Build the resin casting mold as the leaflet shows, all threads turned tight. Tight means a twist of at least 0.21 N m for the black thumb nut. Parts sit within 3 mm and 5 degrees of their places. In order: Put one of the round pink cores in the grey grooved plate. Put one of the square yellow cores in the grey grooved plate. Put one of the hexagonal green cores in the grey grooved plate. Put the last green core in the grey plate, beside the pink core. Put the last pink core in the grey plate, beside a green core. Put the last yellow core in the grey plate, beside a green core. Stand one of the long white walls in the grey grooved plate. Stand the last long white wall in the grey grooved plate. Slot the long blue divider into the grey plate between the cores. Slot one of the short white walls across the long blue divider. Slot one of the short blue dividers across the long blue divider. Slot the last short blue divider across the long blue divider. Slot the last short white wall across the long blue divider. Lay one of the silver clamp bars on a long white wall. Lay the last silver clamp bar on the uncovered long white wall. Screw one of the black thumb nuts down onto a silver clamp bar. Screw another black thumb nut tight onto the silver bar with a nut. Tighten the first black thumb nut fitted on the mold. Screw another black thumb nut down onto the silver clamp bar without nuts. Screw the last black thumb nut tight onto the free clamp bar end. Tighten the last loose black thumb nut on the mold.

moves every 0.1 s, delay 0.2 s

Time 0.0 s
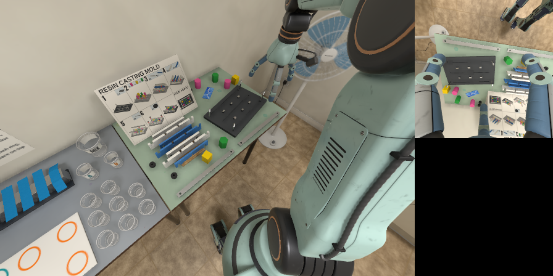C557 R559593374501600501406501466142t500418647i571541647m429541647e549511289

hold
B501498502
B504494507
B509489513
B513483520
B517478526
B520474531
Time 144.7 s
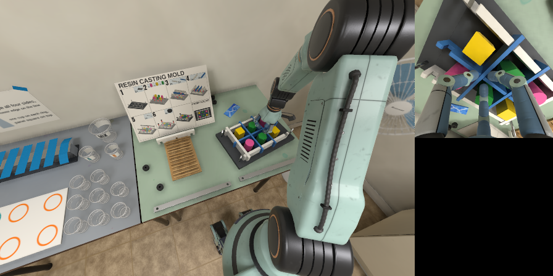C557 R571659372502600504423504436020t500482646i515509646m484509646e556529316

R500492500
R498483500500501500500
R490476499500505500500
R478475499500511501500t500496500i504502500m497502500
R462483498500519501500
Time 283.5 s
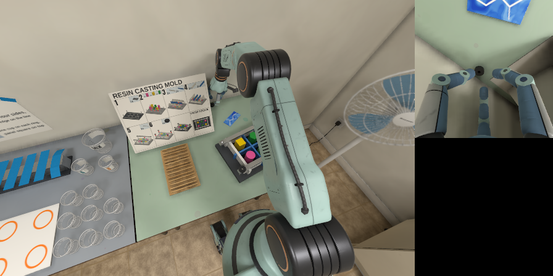C557 R511661422489599508426497433037t500473646i523513646m477513646e532566338

R500504501
hold
hold
hold
R498502502
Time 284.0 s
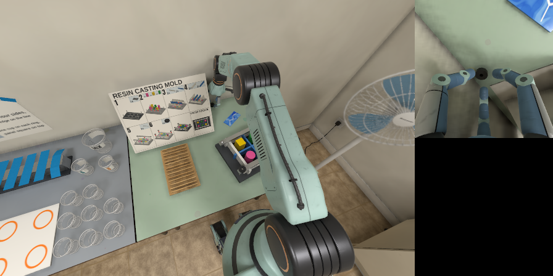C557 R510666424489599509435499424037t500473646i523513646m477513646e532569340

R496506505501501500500
R496512505
R497516503
R498513501
R499509501
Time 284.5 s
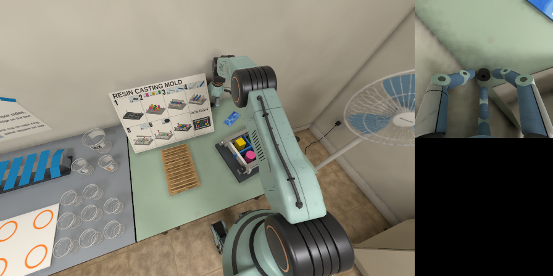C557 R509670426489599510434500425037t500473646i523513646m477513647e531574341

R499504501
hold
hold
Rt500510500i492495500m509495500
Rt500504499i495497498m505497498
Rt500503500i497498500m503498500
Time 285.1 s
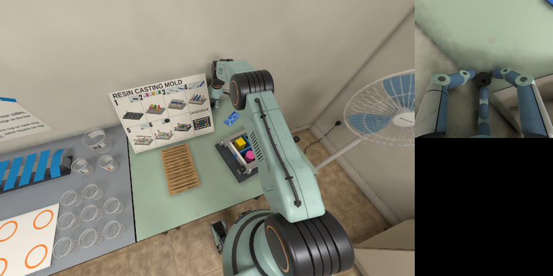C557 R508673426489599510434500425037t500473646i523513646m477513647e531576341

Rt500501500m501500500
Rt500507498i492496497m508495497
Rt500513495i484491493m516491492
Rt500516493i480488489m520488489
Ri482489490
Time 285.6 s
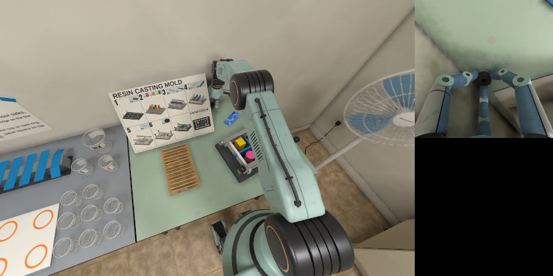C557 R508673426489599510434500425025t500480646i518510646m482510646e531576341

Ri483490490
hold
hold
R500494500i482491490
R501485499
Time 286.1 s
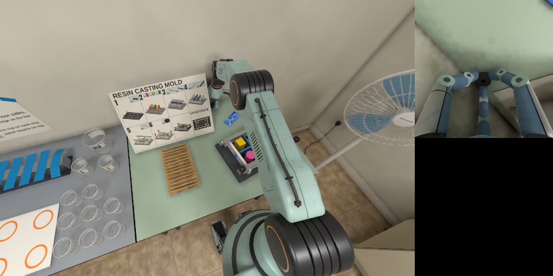C557 R508673426489599510434500425022t500481646i517509645m483510646e531576341

R505472495500499500500
R512461489500498499500
R522455480499496499500
R530453471499494499500
R533462465500492499500
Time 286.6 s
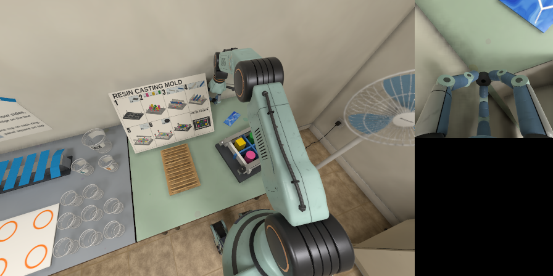C557 R514656421489599510436501423022t500481646i516509645m483510646e534559336

R533473462500491499500
R530486460499491499500
R526495460499492499500
R519500459499492499500
R512500458499491499500
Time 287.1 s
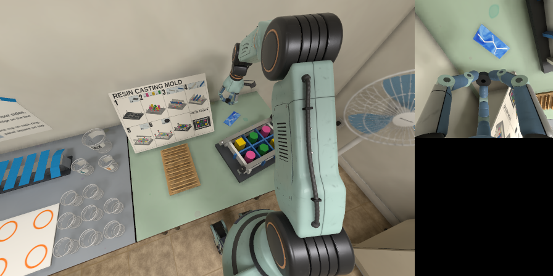C557 R530644400489599509449502414022t500481646i516509645m483510646e542535322

R505500457499491499500
R500500457499492499500
R493500456499492499500
R487500455499492499500
R482500454499491499500
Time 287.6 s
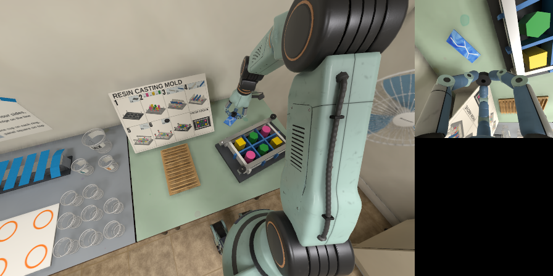C557 R532644377489599507463502407022t500481646i516509645m483510646e542523309

R479500454500491499500
R478505459500493499500
R480510465499494499500
R486512477499496500500
R492512488499498500500
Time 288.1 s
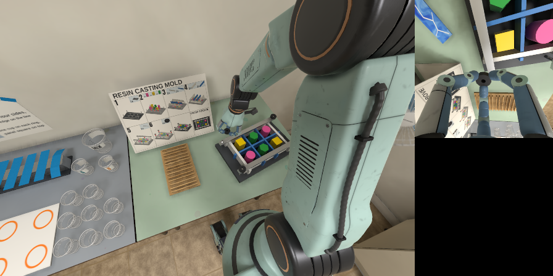C557 R521646354491599505478503403022t500481646i516509645m483510646e538516298

R497508495499499500500
hold
hold
R500500500
hold
hold
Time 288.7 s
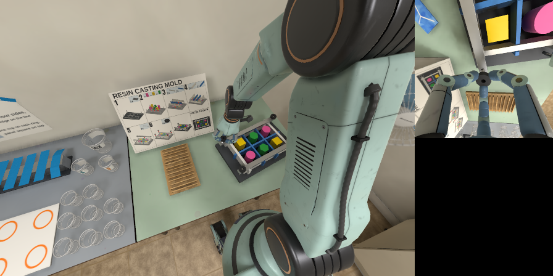C557 R519650350491599504480502402022t500481646i516509645m483510646e537516298

R499502502500499501500i482492491
R499505503
R499506502501500501500
R499506501
R500506500
R500506500
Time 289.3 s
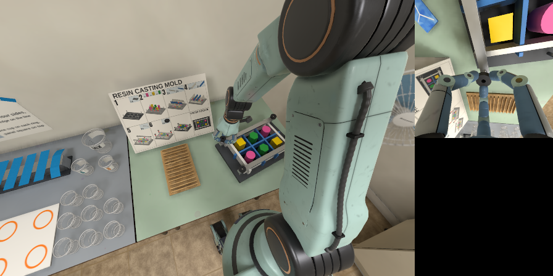C557 R519652351489599505480503402023t500481646i516510646m482510646e536518301

R500506500
R500506500
hold
hold
hold
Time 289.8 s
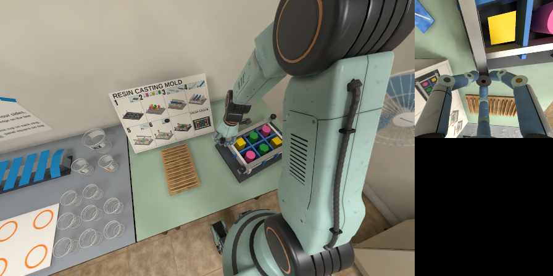C557 R519655351489599505480503402022t500481646i516510646m482510646e536519303

R500501500497523499500i483491491m518490490
R499501500494546499500t499512494i485492492m517491491
R499501500494555499500t499511495i486493493m516491492
R499501500494556498500m515491492
R499501500494556498500t499510495
R499502500495557497500
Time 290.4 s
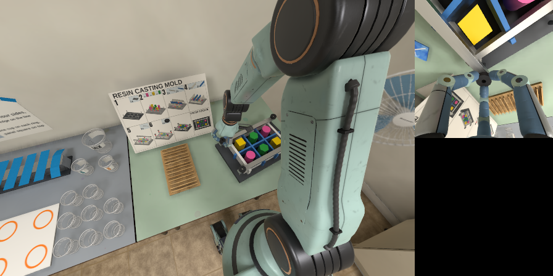C557 R519655351493600504425497434023t500481645i517510646m483511646e535520303

R499501500496557497500m513490493
R499501501497556497500i484493492m514490493
R499501501498557498500t499512495i482493491m515489492
R500501501499557499500i481492490
R500501501500556500500
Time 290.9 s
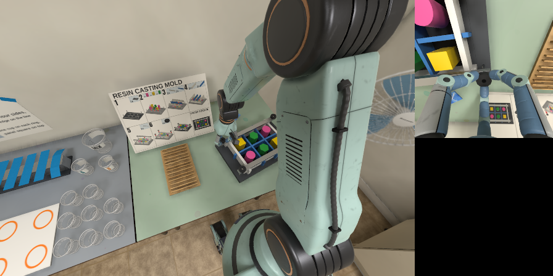C557 R518655351499600500406499534023t500481645i517510646m484511645e533520304

R500501501500556500500
R500501501499556500500
R500501501499556500500i482493490
R501501501500557500500m514490493
R501501501500557500500
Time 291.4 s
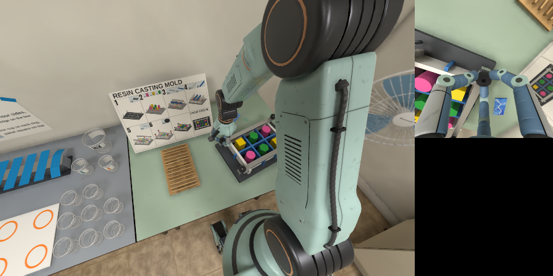C557 R518655351500600500483500599023t500481646i517509646m484510645e533521304

R501501501500556500500i483494491m513490493
R501501501500557500500
R501501501500557500500
R501501500500556500500
R501501500500556500500
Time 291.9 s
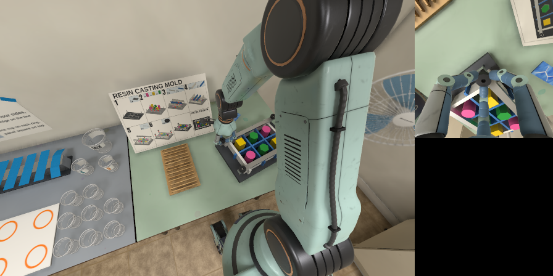C557 R518655351500600500578500562023t500480646i517509646m483510645e533521304

R501501500500557500500
R501501500500557500500
R501501500500557500500t500509496i487495494m511493495
R501501500500557499500t500503499i496498498m504498499
R501501500500548499500t500499500i501500500m499500500
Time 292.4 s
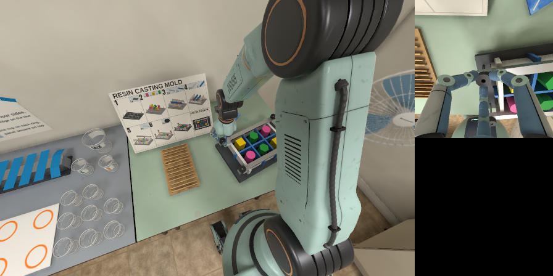C557 R519655351499600500593501463023t500480646i517510646m483509645e533521304

R500501500500508500500t500497500i503502500m498501500
R500501500500466500500t500495500i504503500m496502500
R500501500500446500500i503502500
R500500500500442500500
R500500500501442500500i502501500
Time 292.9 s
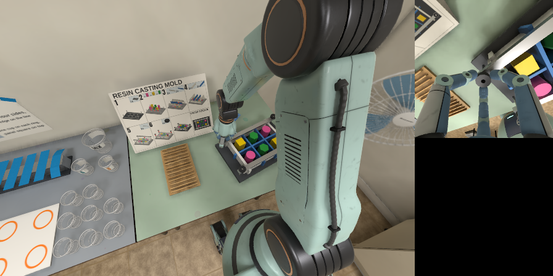C557 R519655351500600500587500450031t500476646i520511646m479511646e533521304

R499500500501442501500t500499500i502501500
R500500500500441501500m499501500
R500500500500441500500m499501501
R500500500500443500500t500499501
R500500500500442500500m499501501
